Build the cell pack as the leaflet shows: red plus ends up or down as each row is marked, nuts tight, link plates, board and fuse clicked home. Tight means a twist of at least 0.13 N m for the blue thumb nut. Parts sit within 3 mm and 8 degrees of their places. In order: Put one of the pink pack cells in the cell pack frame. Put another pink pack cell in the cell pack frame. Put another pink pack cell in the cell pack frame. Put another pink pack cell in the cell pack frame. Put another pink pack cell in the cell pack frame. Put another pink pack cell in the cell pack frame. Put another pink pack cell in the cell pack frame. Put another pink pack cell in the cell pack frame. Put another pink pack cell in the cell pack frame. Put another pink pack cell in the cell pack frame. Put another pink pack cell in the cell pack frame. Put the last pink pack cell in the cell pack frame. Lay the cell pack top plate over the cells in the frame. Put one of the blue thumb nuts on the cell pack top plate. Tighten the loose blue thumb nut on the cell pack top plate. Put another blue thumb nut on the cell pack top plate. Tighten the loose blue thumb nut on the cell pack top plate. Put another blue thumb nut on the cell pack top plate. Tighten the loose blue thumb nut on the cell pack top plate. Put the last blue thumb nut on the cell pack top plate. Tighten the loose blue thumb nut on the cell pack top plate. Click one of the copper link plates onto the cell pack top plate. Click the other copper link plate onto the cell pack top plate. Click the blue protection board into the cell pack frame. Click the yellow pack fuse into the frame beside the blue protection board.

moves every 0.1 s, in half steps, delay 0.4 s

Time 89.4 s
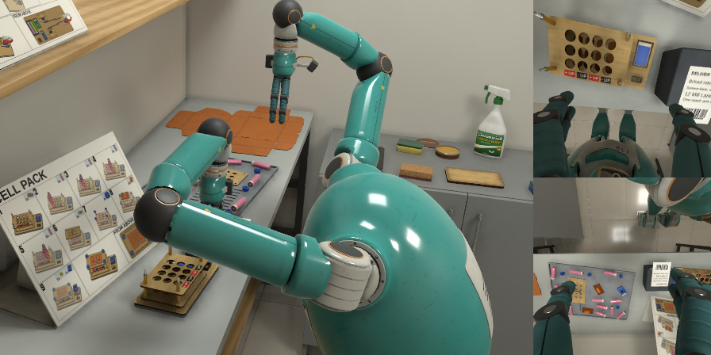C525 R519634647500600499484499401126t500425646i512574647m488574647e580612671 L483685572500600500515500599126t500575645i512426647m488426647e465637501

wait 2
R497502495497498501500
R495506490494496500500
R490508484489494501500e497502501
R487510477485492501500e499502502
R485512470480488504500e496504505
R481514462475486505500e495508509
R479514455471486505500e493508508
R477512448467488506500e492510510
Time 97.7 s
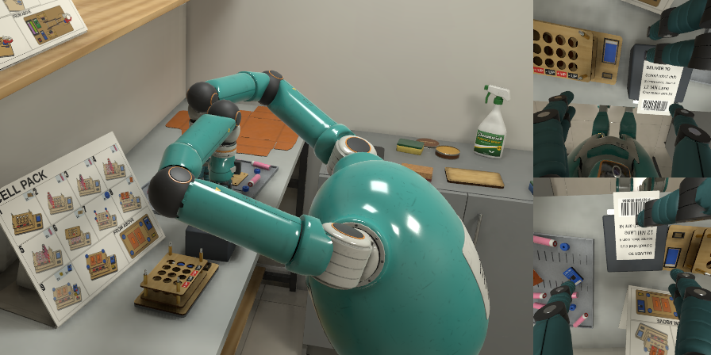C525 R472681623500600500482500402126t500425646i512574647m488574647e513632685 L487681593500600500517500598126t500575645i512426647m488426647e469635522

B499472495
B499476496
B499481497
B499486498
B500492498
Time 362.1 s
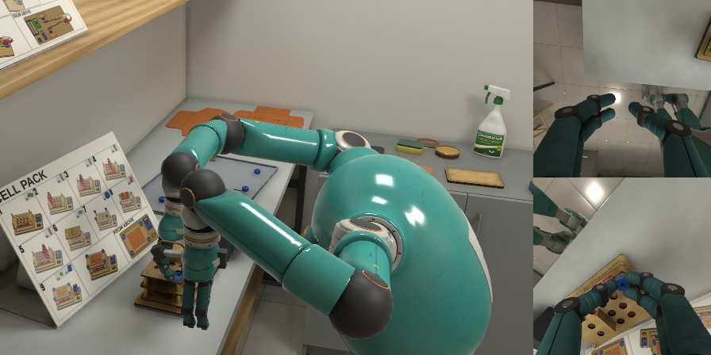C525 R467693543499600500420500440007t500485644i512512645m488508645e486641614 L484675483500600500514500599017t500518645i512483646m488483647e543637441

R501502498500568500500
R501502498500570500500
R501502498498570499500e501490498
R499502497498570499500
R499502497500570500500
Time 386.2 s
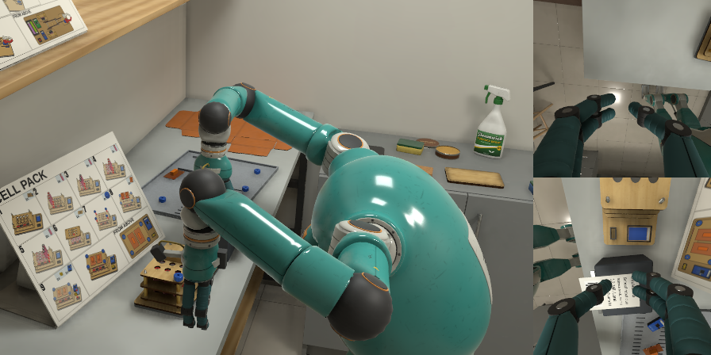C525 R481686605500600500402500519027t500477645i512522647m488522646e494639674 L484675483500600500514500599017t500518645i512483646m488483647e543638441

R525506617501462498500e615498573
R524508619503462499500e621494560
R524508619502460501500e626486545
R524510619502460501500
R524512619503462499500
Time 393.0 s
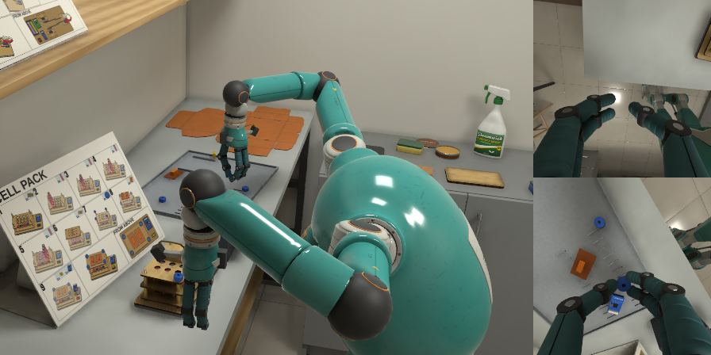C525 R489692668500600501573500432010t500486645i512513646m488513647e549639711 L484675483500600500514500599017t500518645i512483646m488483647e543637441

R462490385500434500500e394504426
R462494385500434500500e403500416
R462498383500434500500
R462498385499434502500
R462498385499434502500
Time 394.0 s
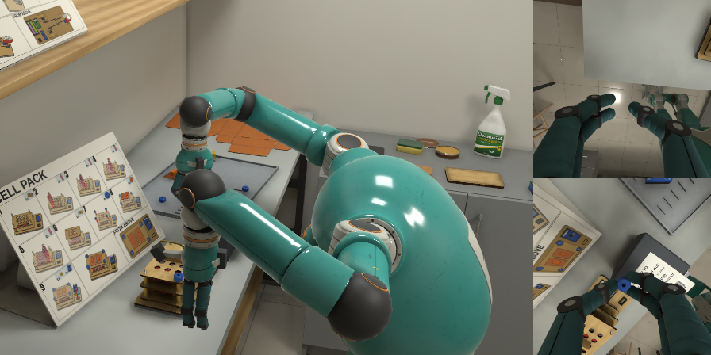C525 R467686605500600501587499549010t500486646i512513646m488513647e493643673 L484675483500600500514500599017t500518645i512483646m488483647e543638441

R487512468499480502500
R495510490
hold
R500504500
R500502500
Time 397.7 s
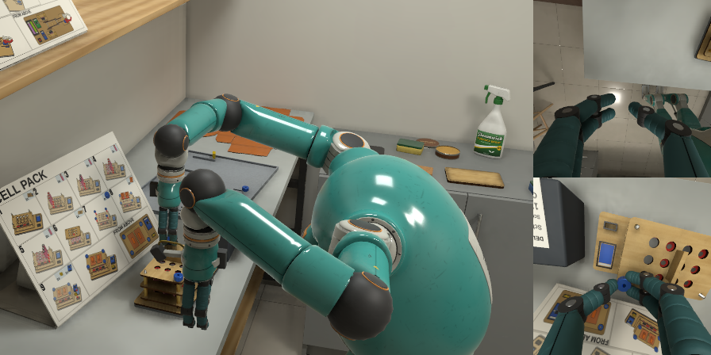C525 R458693579500600500486500401009t500486646i512513647m488513647e485640648 L484675483500600500514500599017t500518645i512483646m488483647e543637441

R503504497501616498500
R501504496500614500500e506482496
R501504498498614499500
R501504498498616499500
R499504497499616497500e506480494
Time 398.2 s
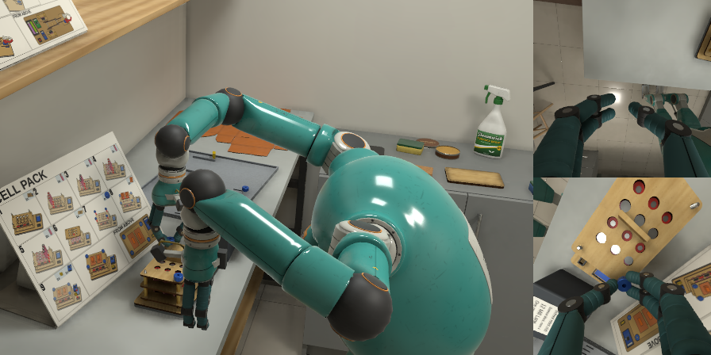C525 R459693579500600500406500466009t500487646i512513647m488513647e486636648 L484675483500600500514500599017t500518645i512483646m488483647e543638441

R499504497499614497500
R498504499498616499500
R498504499498616499500e508478494
R500504500500606500500
R500504500500566500500
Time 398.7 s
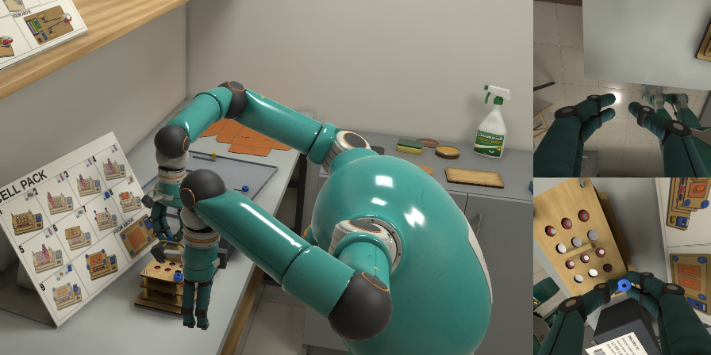C525 R459693578500600500425500566009t500487646i512513647m488513647e488631647 L484675483500600500514500599017t500518645i512483646m488483647e543637441

R499504502500524500500
hold
R502504501501500498500
hold
hold
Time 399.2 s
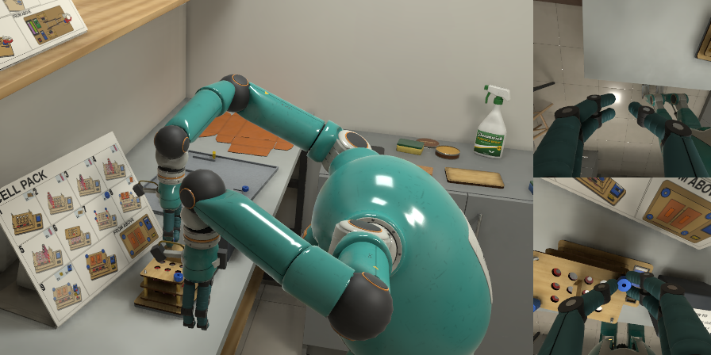C525 R458693578499600500499500600009t500487646i512513647m488512647e489626645 L484675483500600500514500599017t500518645i512483646m488483647e543637441

R501502503500496500500t500509496i500493497m500494497
R501500504500494500500t500503499i500498499m500498499
R501500504500486500500t500499500i500501500m500501500
R501498504500470500500t500499500i500503501m500503501
R501498503500436500500t500498499i500504500m500504500
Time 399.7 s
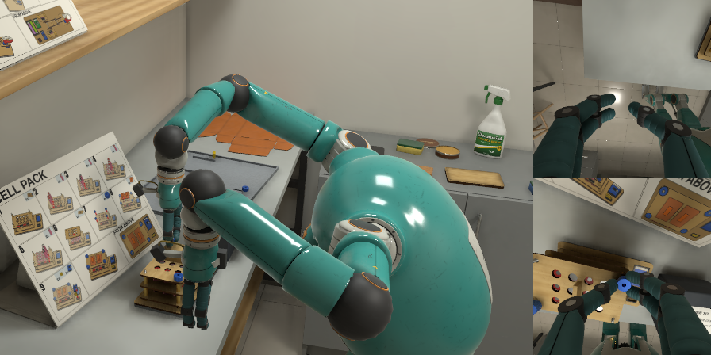C525 R458693578500600500500500600009t500487646i512513647m488512647e489626645 L484675483500600500514500599017t500518645i512483646m488483647e543637441

R501500503500402500500t500497499i500505500m500505500e494514504
R500500500502388501500t500495499i500505500m500506500
R500498500502386501500t500495499i500504500
R500500500502386501500t500497500
R500500500500386500500e493518502
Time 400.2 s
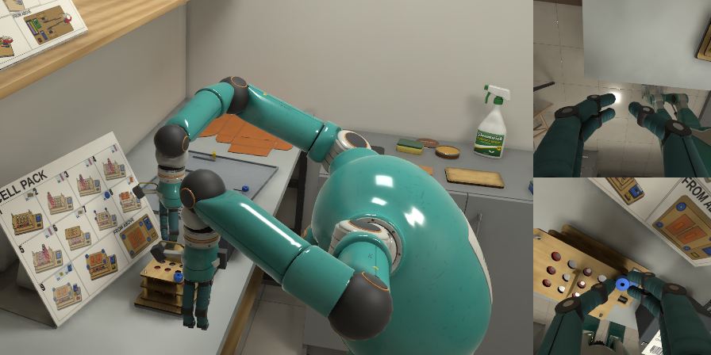C525 R459693578500600500464500593016t500482646i512516647m488515647e489627646 L484675483500600500514500599017t500518645i512483646m488483647e543637441

R500500500500386500500
R500500500502386501500t500501500
R500502500502386501500e496514501
R500500500502386501500
R498498499502386501500
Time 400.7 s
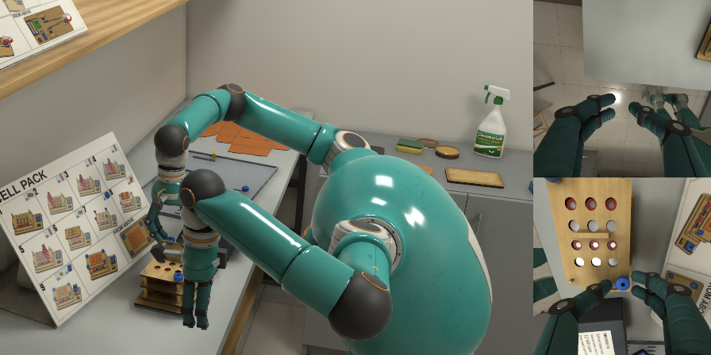C525 R459692578500600500401500513026t500478645i512520647m488520647e487632648 L484675483500600500514500599017t500518645i512483646m488483647e543637441

R500500500502384501500e497514503
R500500500500384500500
R500500500500386500500
R500502500502386501500e496514499
R501500498502386501500
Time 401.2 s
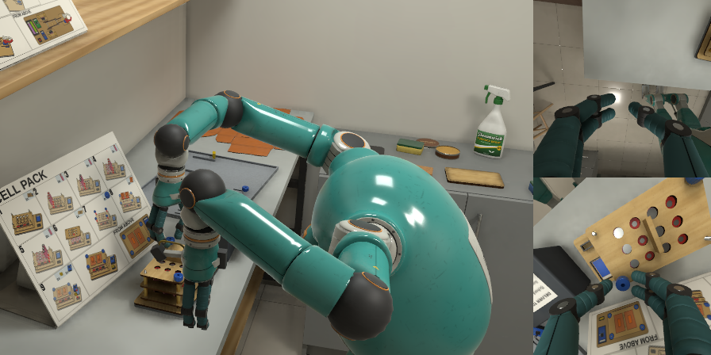C525 R459693578500600500441500419025t500478645i512521647m488520647e485637648 L484675483500600500514500599017t500518645i512483646m488483647e543637441

R501500498502384501500
R500500500502384501500e497510497
R499500502502386501500
R500500500502386501500
R500502500502386501500e498508499
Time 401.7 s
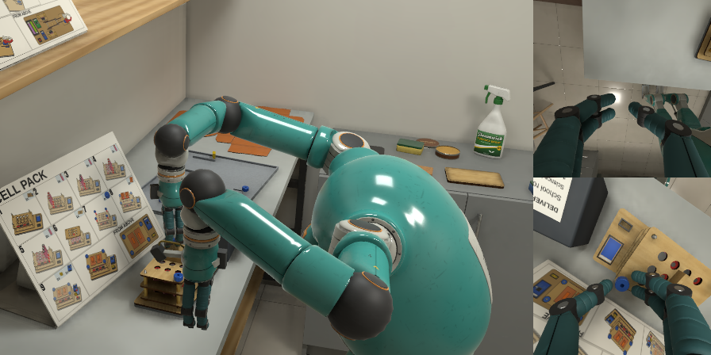C525 R459693578500600500543500410025t500478645i512521647m488520647e484641648 L484675483500600500514500599017t500518645i512483646m488483647e543637441

R500500500500386500500
R500498500500386500500
R500500500501386503500e498508499
R500502500501386503500
R500500500502392501500
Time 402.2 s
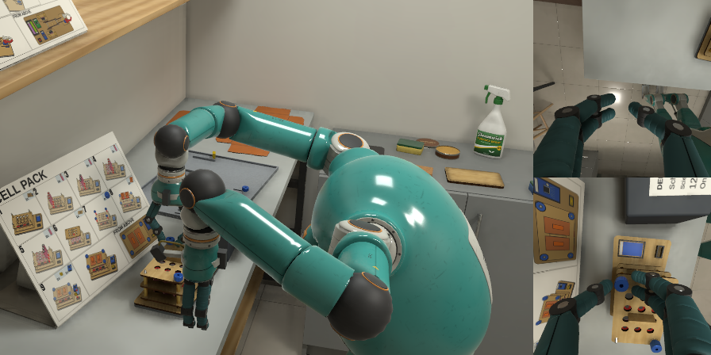C525 R459693578500600500600500495025t500478645i512521647m488520647e484644648 L484675483500600500514500599017t500518645i512483646m488483647e543637441

R500500500500432500500
R500500500500476500500
R500500500
hold
Rt500504500i500495500m500495500
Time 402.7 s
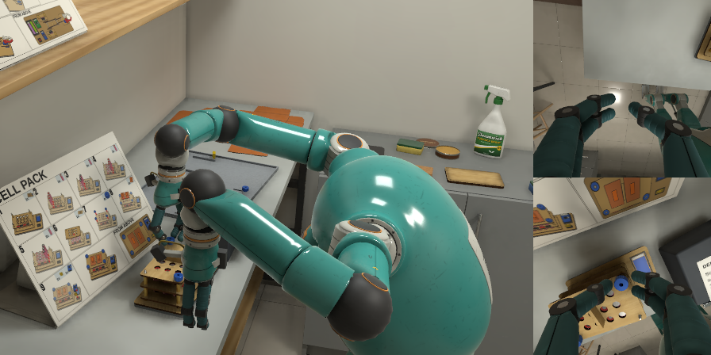C525 R459693578500600500558500582025t500478645i512521647m488520647e483647648 L484675483500600500514500599017t500518645i512483646m488483647e543638441

R500500500500502500500t500505500
R500502500500504500500i500494500m500495500
R500502500500506500500t500500501i500494500m500494500
R500502500500510500500t500499500i500494500m500494500
R500502500500516500500i500494500m500494500
R500502500500528500500i500494500m500494500e502490501
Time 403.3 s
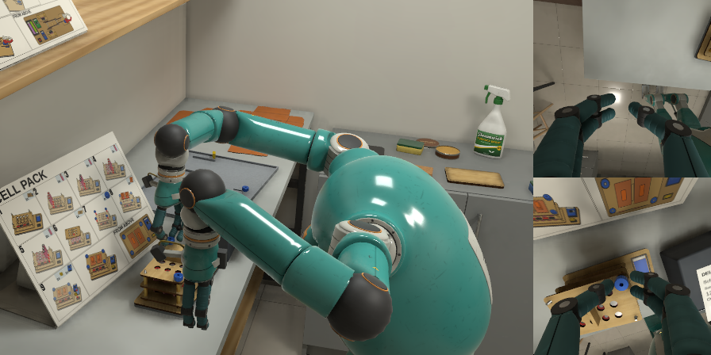C525 R459693578500600500555500584020t500481645i512518647m488517647e483648648 L484675483500600500514500599017t500518645i512483646m488483647e543638441

R500500500500562500500t500501499i500499499m500499499
R498500499498598499500t500506498i500497498m500497498
R499502497498612499500t500511496i500494497m500493496
R501500498498616499500t500513496i500492497m500489496e502490501
R501498498498616499500t500511496i500492497m500489496
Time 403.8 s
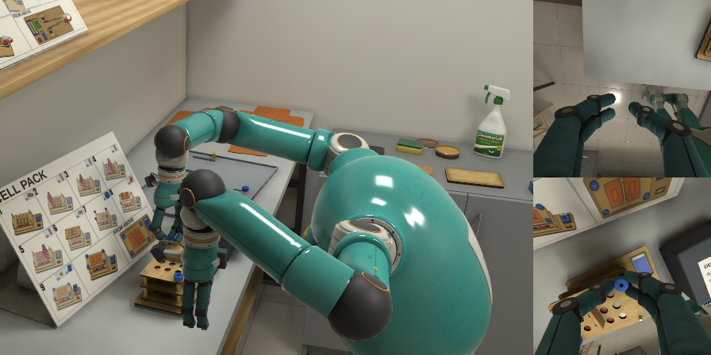C525 R459693578500600500566500575013t500480646i512511647m488510647e483647648 L484675483500600500514500599017t500518645i512483646m488483647e543637441

R500500500498616499500e503484499
R500500500498616499500
R500500500498616499500
R500500500498616499500e503484499
R500500500498616499500
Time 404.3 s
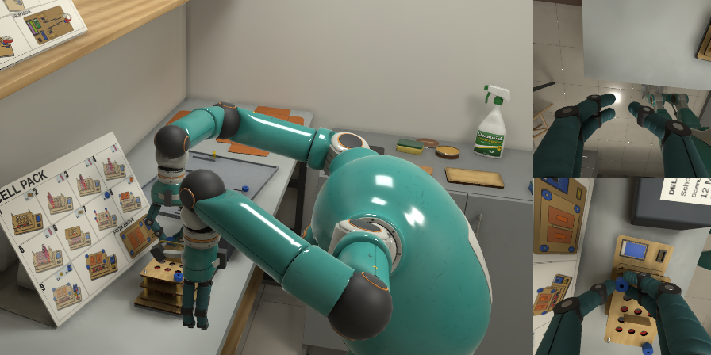C525 R459693578500600500599500485010t500483645i512509646m488510647e484645648 L484675483500600500514500599017t500518645i512483646m488483647e543637441

R500500500498616499500
R500500500499616497500
R500500500499616497500e506482500
R500500500498616499500
R501500503500616500500
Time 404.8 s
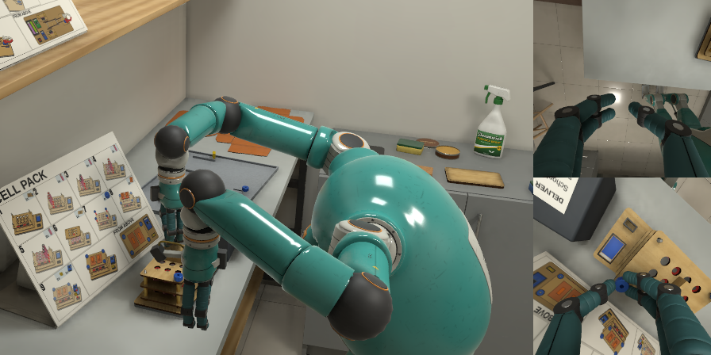C525 R459693578500600500533500405010t500483645i512509646m488511647e484641648 L484675483500600500514500599017t500518645i512483646m488483647e543637441

R501500503500616500500
R502500501498616499500e505480497
R502500501498618499500
R502500501498616499500
R502500501498616499500m500488495e506482500
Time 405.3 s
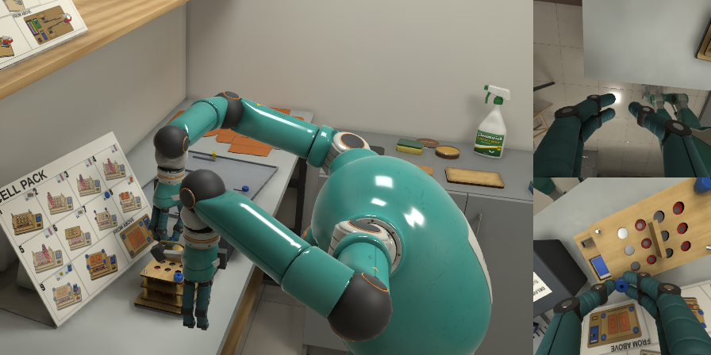C525 R458693578500600500432500427009t500484645i512509646m488511647e485638648 L484675483500600500514500599017t500518645i512483646m488483647e543638441

R502500501498616499500
R502500501499616497500
R502500501499616497500e509478499
R504500501498616499500
R504500499500616500500
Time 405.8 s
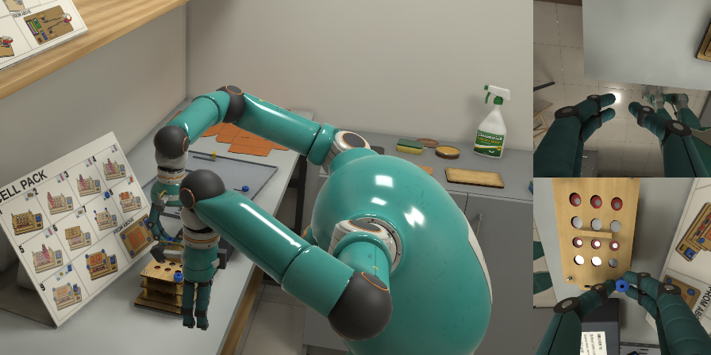C525 R458693578500600500404500526009t500484645i512509646m488511647e487633647 L484675483500600500514500599017t500518645i512483646m488483647e543637441

R503500499500608500500e508480494
R503500499498566499500
R503500499498524499500
hold
hold
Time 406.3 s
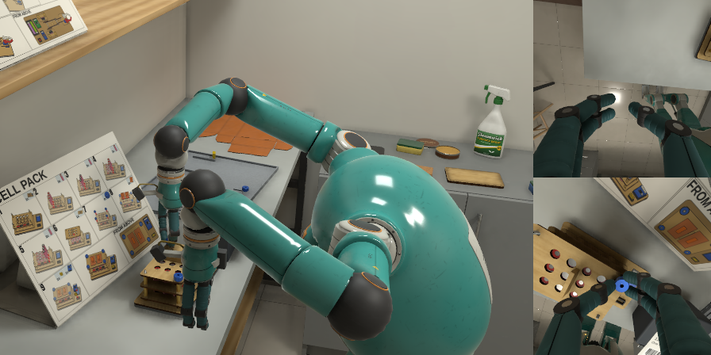C525 R458693578500600500479500598009t500483645i512509646m488510647e489628646 L484675483500600500514500599017t500518645i512483646m488483647e543637441

R503500499500496500500t500507498i500494498m500492497
R503498499500492500500t500503499i500498499m500497499
R503498499500484500500t500499500i500501500m500501500
R503498499500470500500t500498500i500502500m500502500
R503498499500436500500t500497500i500503500m500503500
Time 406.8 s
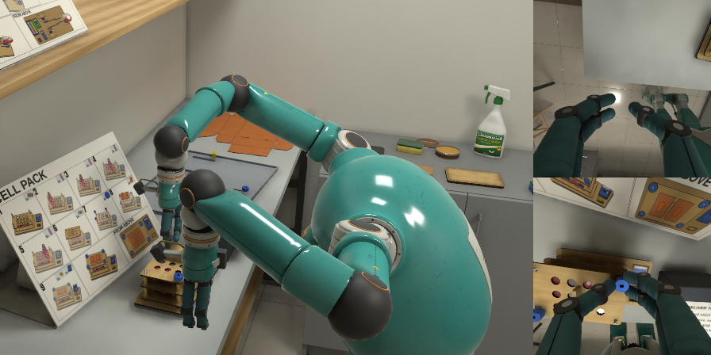C525 R458693578500600500510500600009t500483645i512509646m488510647e489626646 L484675483500600500514500599017t500518645i512483646m488483647e543637441

R502498501502402501500t500496500i500504500m500504500e493516502
R500500500502386501500t500496500i500509499m500509500
R500500500502382501500t500499500i500509499m500507500e493518502
R500500500502382501500i500505500
R500500500502384501500
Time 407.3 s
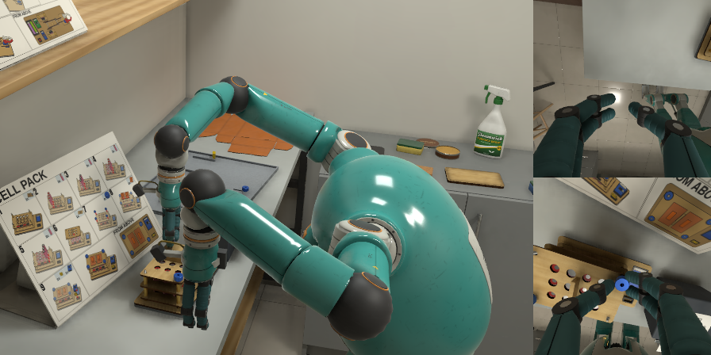C525 R459693578500600500483500598015t500481645i512513647m488513647e489628647 L484675483500600500514500599017t500518645i512483646m488483647e543637441

R500500500500384500500e494516500
R498500499500384500500
R500500500502384501500
R500502500502382501500e494516498
R500500500502384501500
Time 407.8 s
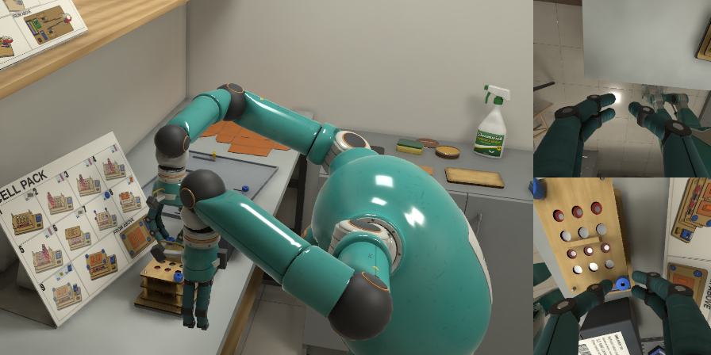C525 R459693578500600500405500531025t500478645i512521647m488520647e487633648 L484675483500600500514500599017t500518645i512483646m488483647e543637441

R500500500502384501500
R500500500502382501500e497512501
R500500500502382501500
R500500500502384501500
R500500500502384501500e497510497
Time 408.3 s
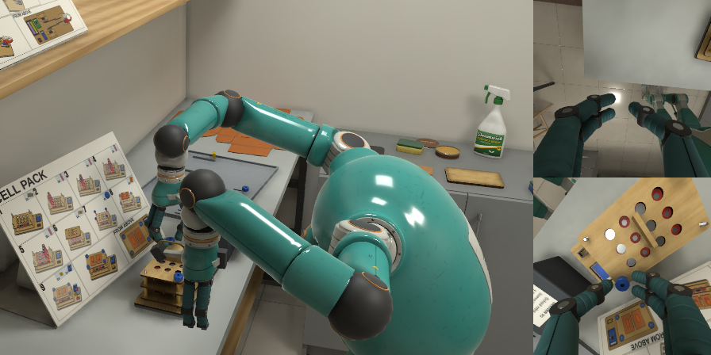C525 R459693578500600500429500430025t500479645i512521647m488521647e485637648 L484675483500600500514500599017t500518645i512483646m488483647e543637441

R500500500502384501500
R500500500502384501500
R500502500502382501500e497510497
R500500500502384501500
R500500500502384501500
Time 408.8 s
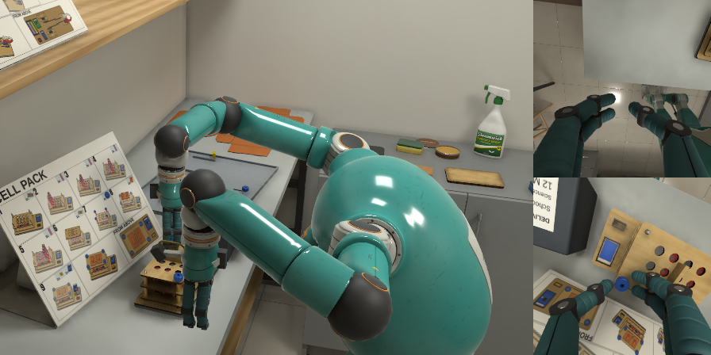C525 R459693578500600500530500404025t500479645i512521647m488521647e484641648 L484675483500600500514500599017t500518645i512483646m488483647e543638441

R500500500502382501500
R498498499500382500500e498508499
R500500500502384501500
R500500500502384501500
R500500500502392501500e499504497
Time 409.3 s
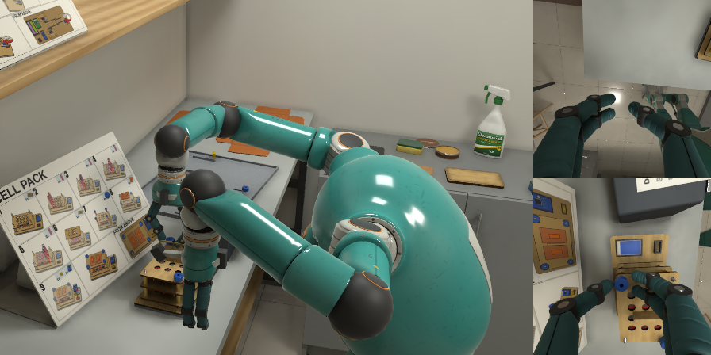C525 R459693578500600500598500482025t500479645i512521647m488521647e484645648 L484675483500600500514500599017t500518645i512483646m488483647e543637441

R500500500500432500500
hold
R500502500500496500500
hold
hold
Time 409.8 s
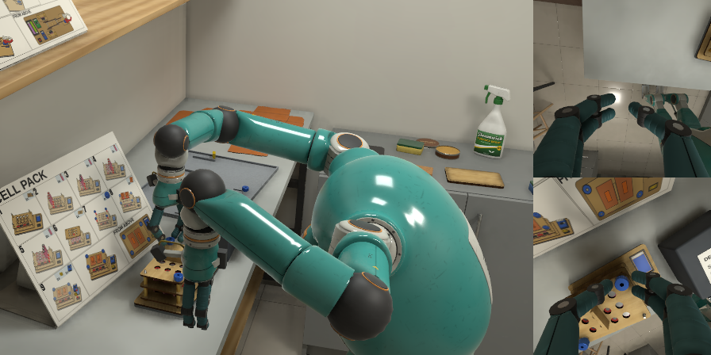C525 R458693578500600500563500578025t500479645i512521647m488521647e483647647 L484675483500600500514500599017t500518645i512483646m488483647e543637441

R500500500500504500500t500504500i500495500m500495500
R500500500500506500500t500505500m500494500
R500502500500506500500i500494500m500494500
R500502500500508500500i500494499m500494499
R500502500500516500500t500499500i500494500m500494500
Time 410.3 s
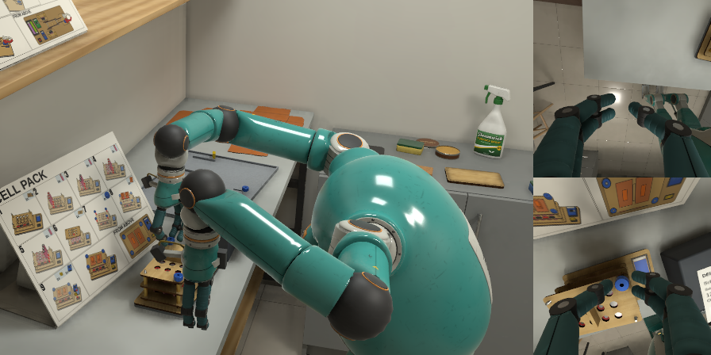C525 R458693578500600500554500584025t500479645i512521647m488520647e483647647 L484675483500600500514500599017t500518645i512483646m488483647e543637441

R500502500500530500500i500495500m500494500
R500502500500562500500i500498500m500498500
R500500500498596499500t500506498i500498498m500497498
R500500500498612499500t500511496i500495497m500494496e502488501
R500500500498616499500t500513495i500493497m500491496
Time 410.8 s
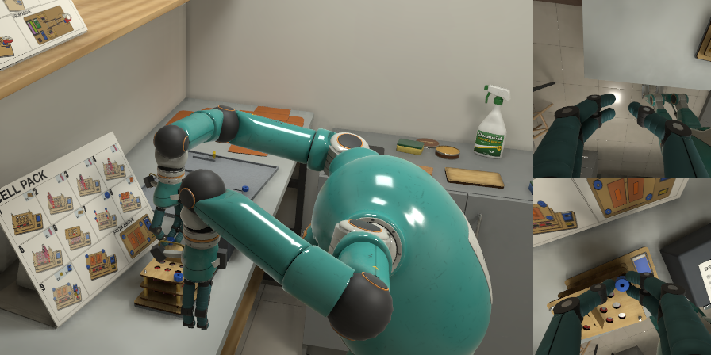C525 R458693578500600500563500578014t500482646i512513647m488512647e483647647 L484675483500600500514500599017t500518645i512483646m488483647e543637441

R501498498498616499500m500491496
R501498498498616499500e503484499
R501498498498616499500
R500498500498616499500
R500498500498616499500
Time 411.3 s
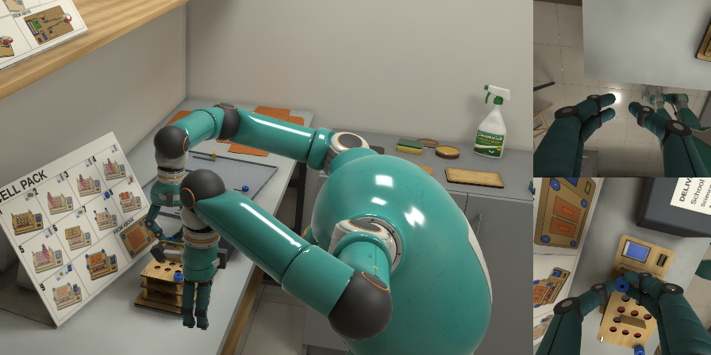C525 R458694578500600500600500496010t500484645i512510646m488511646e483646648 L484675483500600500514500599017t500518645i512483646m488483647e543637441

R500498500498616499500e503486499
R500500500498616499500
R500500500498616499500e503484499
R500498500499616497500
R500500500498616499500e505480497
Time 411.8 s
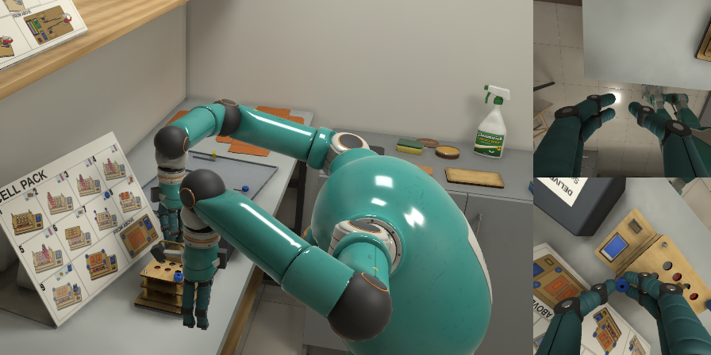C525 R458694578500600500543500410010t500484645i512510646m488511646e484643648 L484675483500600500514500599017t500518645i512483646m488483647e543638441

R500500500498616499500
R500498500498616499500
R500500500498616499500
R500500500498616499500e506480500
R500498500498614499500
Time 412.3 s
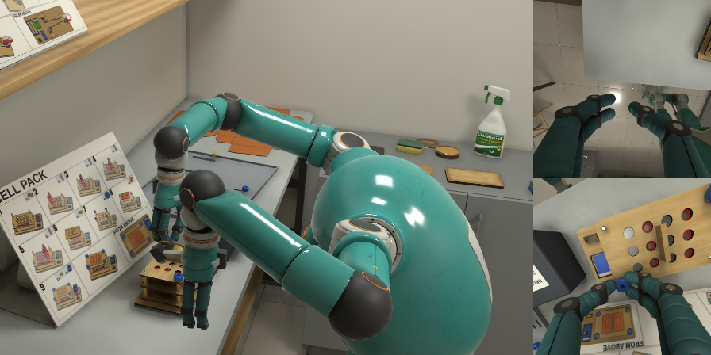C525 R458694578500600500440500420010t500484645i512510646m488511646e485639648 L484675483500600500514500599017t500518645i512483646m488483647e543637441

R500498500500616500500
R500500500498618499500e505484497
R502500501498616499500
R502500501498616499500e508478496
R502500501499616497500
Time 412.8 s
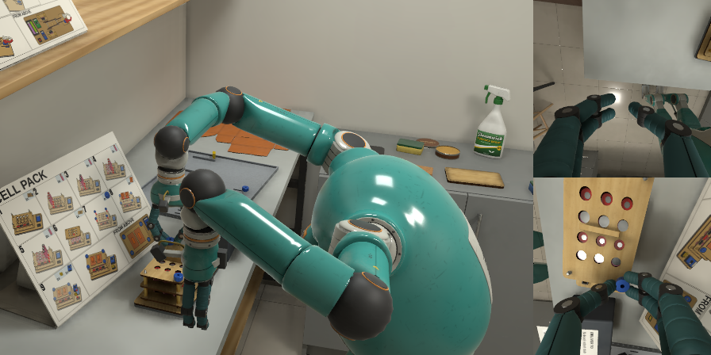C525 R458693578500600500401500515010t500484645i512510646m488511646e486634648 L484675483500600500514500599017t500518645i512483646m488483647e543637441

R502500501499616497500
R502500501500608500500e508478494
R502500501500568500500
R502500501500524500500
hold
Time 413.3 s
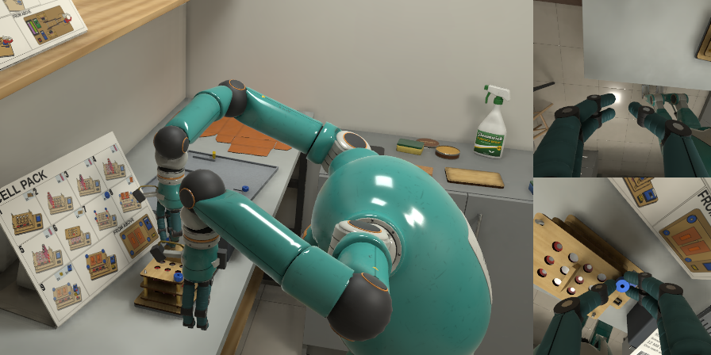C525 R458694578500600500468500595010t500484645i512510646m488511646e488630647 L484675483500600500514500599017t500518645i512483646m488483647e543638441

hold
R502498501500496500500t500508497i500495498m500493498
R502498501500492500500t500503499i500498499m500498499
R502496501500484500500t500499500i500501500m500501500
R504496501500470500500t500498500i500502500m500502500
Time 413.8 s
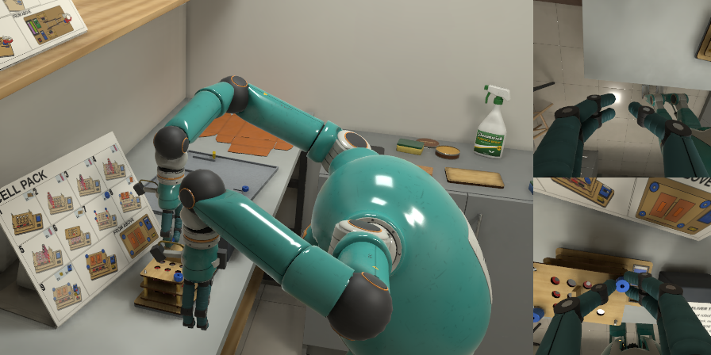C525 R458694578500600500509500600010t500484645i512510646m488511646e489627646 L484675483500600500514500599017t500518645i512483646m488483647e543637441

R502498501500436500500t500497500i500503500m500503500
R502500501502402501500t500496500i500504500m500505500e494514500
R500500500502388501500t500496500i500507500m500507500
R501500498502384501500t500499500
R498500499500384500500e493518502
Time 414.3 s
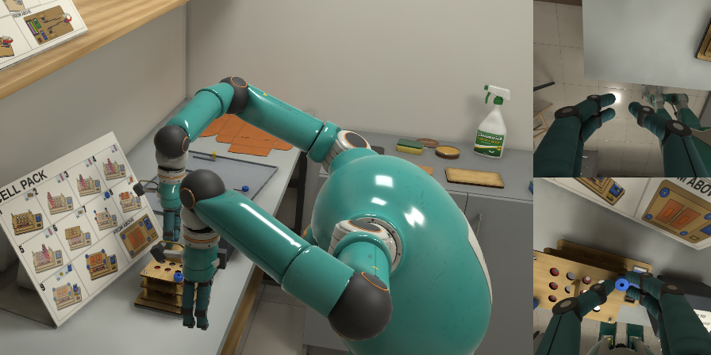C525 R459693578500600500490500600014t500482645i512513646m488513646e489627647 L484675483500600500514500599017t500518645i512483646m488483647e543637441

R498500499502384501500
R500500500502384501500m500501500
R500500500502384501500e495518503
R500500500500382500500t500499500
R500500500502382501500
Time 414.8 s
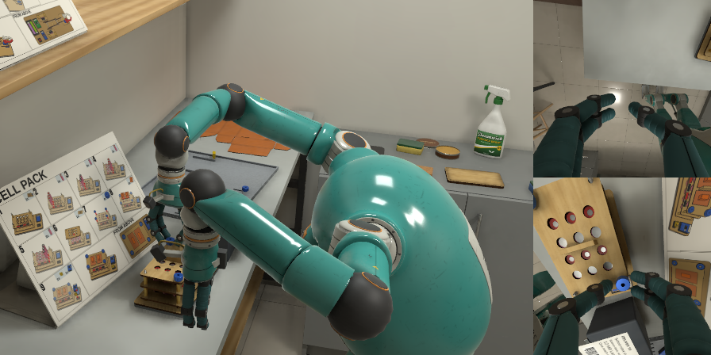C525 R458693578500600500409500541024t500479645i512520646m488520646e487632647 L484675483500600500514500599017t500518645i512483646m488483647e543637441

R500500500502384501500e497510501
R500500500502384501500
R500500500502382501500
R500502500502384501500
R500500500502384501500e497512501
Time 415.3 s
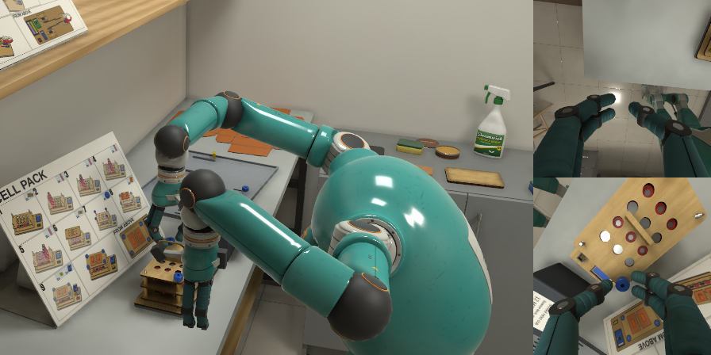C525 R459693578500600500422500438025t500478645i512520646m488520646e485638648 L484675483500600500514500599017t500518645i512483646m488483647e543638441

R500500500502384501500
R500500500502382501500e498508499
R500500500502382501500
R500498500502384501500
R500500500502384501500e498508499
